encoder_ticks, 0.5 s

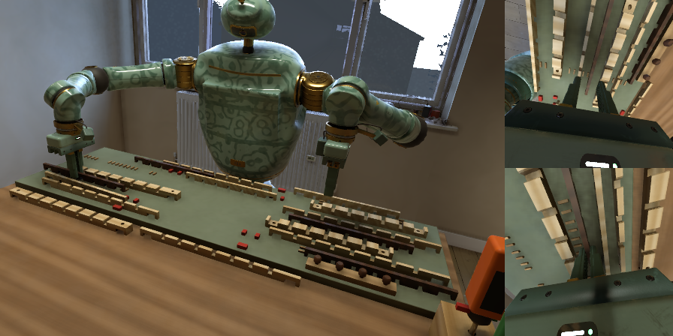R joints 96 52 -82 90 -131 110 -88, 576 -320 820, -1 0 -100, 100 0 -1, 7. L joints 79 67 -47 112 142 -143 7, 480 365 904, 0 0 -100, 100 0 0, 30. Torso joints 187. Base. Camera 1196 416 1231, -87 -30 -39, -36 93 8
3140,2641,1116,3067,553,3304,1041,7,2945,2805,1510,3320,3668,426,2125,30,187,0,0,2048

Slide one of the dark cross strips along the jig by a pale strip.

3124,2642,1119,3069,551,3283,1052,0,2946,2805,1509,3319,3668,425,2125,30,187,0,0,2048
